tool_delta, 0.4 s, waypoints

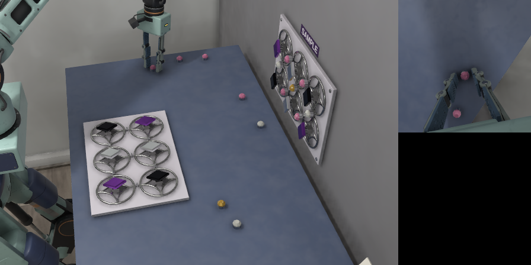R -168 983 1437, -8 99 -12, -84 0 54, 36. Base. Camera 1010, -1 67 74, 100 1 0

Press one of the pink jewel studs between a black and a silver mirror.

R500500500500500500481 B500500500
